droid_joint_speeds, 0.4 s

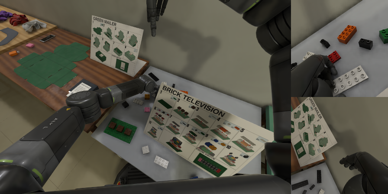R joints 110 22 -79 84 -108 91 -121, 559 -64 436, 0 0 -100, 100 0 0, 96, tips 15 -12 123, 21 106 124, 4 106 125, -13 107 122, -28 104 102. L joints 65 -2 -89 51 73 -40 12, 513 -142 -2, -21 -10 -97, -70 71 8, 27, tips 16 -18 107, 16 -76 107, 6 -44 74, -10 -40 66, -21 -39 60. Torso joints 294. Base. Camera 87 -6 635, 58 -4 -81, -7 -100 0

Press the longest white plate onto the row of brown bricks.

[0.00, 0.00, 0.00, 0.00, 0.00, 0.00, 0.00, 0.00, 0.000, 0.000, 0.000, 0.000, 0.000, 0.000, 0.000, 0.000, 0.000, 0.000, 0.000, 0.000, 0.000, 0.000, 0.000, -0.01, -0.02, 0.01, -0.04, 0.02, -0.01, -0.03, 0.92, 0.003, -0.033, 0.000, 0.004, 0.037, 0.000, 0.000, 0.000, 0.000, 0.000, 0.000, 0.000, 0.000, 0.000, 0.000, 0.000, 0.000, 0.000, 0.000]
